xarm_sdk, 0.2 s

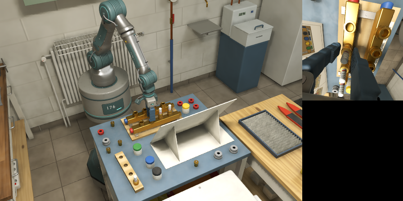R 458 132 953, 0 0 -100, -99 16 0, 34. Base. Camera 1512 -313 1973, -72 31 -63, 43 90 -5
arm.set_servo_cartesian([457.8, 131.8, 952.6, -179.9, 0.0, -99.2])
arm.set_gripper_position(318)
base.move(0.0, 0.0, 0.0)

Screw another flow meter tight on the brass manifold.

arm.set_servo_cartesian([458.4, 124.4, 952.3, -180.2, -0.4, -74.2])
